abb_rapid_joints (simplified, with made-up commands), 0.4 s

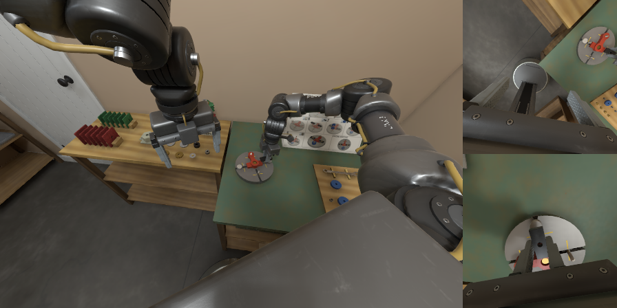R joints 88 50 -110 95 -69 -3 55, 507 -393 73, 0 0 -100, -98 18 0, 24. L joints 138 -5 -107 106 -54 40 -153, 384 -45 389, 0 0 -100, 0 -100 0, 110. Torso joints 781. Base. Camera 122 -31 674, 60 -26 -76, -40 -92 0
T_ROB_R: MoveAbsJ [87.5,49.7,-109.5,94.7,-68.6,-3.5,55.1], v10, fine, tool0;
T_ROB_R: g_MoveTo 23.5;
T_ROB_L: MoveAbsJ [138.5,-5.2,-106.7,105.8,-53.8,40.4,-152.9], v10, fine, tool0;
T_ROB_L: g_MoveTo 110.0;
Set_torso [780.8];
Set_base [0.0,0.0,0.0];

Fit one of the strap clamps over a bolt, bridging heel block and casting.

T_ROB_R: MoveAbsJ [86.7,49.5,-109.6,94.3,-67.8,-3.9,54.8], v20, fine, tool0;
T_ROB_R: g_MoveTo 0.4;
T_ROB_L: MoveAbsJ [138.5,-5.1,-106.7,105.8,-53.8,40.4,-152.9], v10, fine, tool0;
